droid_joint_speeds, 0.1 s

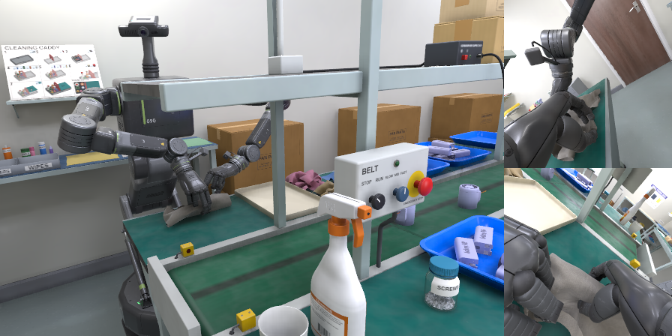R joints 84 22 -109 110 33 -71 100, 444 2 16, -1 7 -100, 99 11 0, 23, tips 16 26 124, 24 64 125, 7 64 125, -10 43 56, -22 42 51. L joints 93 50 -134 114 50 16 14, 365 71 28, 10 -46 -88, -19 86 -47, 18, tips 15 -30 124, 24 -63 125, 7 -64 125, -10 -40 66, -21 -39 59. Torso joints 246. Base. Camera 1483 -398 461, -83 48 -27, 51 86 -5

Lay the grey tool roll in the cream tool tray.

[0.00, 0.00, 0.00, 0.00, 0.00, 0.00, 0.00, 0.91, 0.000, 0.000, 0.000, 0.000, 0.000, 0.000, 0.000, 0.000, 0.000, 0.000, 0.000, 0.000, 0.000, 0.000, 0.000, 0.20, 0.09, -0.12, 0.13, -0.06, -0.01, 0.10, 0.81, 0.000, 0.000, 0.000, 0.000, 0.000, 0.000, 0.000, 0.000, 0.000, 0.000, 0.000, 0.000, 0.000, 0.000, 0.000, 0.000, 0.000, 0.000, 0.00]
